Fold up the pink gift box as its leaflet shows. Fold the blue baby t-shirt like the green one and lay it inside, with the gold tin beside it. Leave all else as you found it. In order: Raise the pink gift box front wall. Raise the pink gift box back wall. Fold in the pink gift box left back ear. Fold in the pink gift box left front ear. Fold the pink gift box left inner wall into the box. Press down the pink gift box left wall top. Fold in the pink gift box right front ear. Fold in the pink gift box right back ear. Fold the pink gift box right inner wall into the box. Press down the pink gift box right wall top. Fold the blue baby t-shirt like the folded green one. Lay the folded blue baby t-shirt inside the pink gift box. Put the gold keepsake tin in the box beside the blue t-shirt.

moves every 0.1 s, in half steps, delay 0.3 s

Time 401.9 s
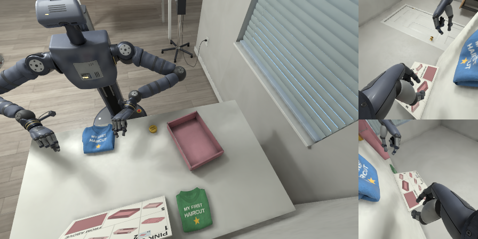C558 R361695324538567436574436477013t515527625i515566625m507544574r490540566l479539559e251677394 L434695345505564423552564557012t515472624i515434625m507456574r490460566l478461560e509679444

R490498493528506507500 L500498485526484512500e494478459
R491498495528506507500 L500500485527484511500
R491500495527506510500 L499500483527484511500
R491500495527506510500 L495502485527484511500
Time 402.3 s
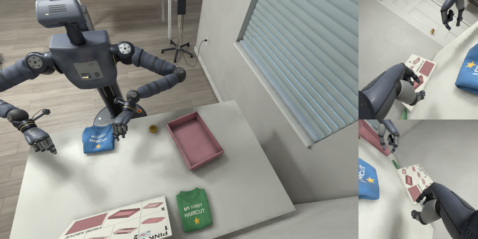C558 R358694322532579448575445464013t515527625i515566625m507544574r490540566l479539559e252671390 L435694341503576435541558570012t515472624i515434625m507456574r490460566l478461560e509676438

R489502496527506510500 L495502485527482511500
R490504498527506510500 L493502485527482511500
R490506498527508510500 L492504488526484512500
R490508498526506508500 L494506492525486511500
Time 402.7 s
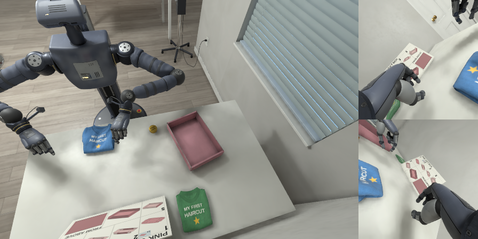C558 R356695321525590464576459450013t515527625i515566625m507544574r490540566l479539559e254669386 L434695339502588453527545585012t515472624i515434625m507456574r490460566l478461560e506672429

R495506498515504504500 L496506495517490508500
hold
R501498502
hold
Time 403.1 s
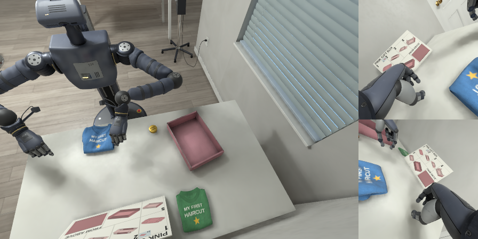C558 R354696321518596479576473441013t515527625i515566625m507544574r490540566l479539559e257669382 L433696337500595469514531594012t515472624i515434625m507456574r490460566l478461560e502670420

hold
hold
R500504504505502497500t500498500i500502500 L496500506
R500506509508506494500 L492502511503502501500
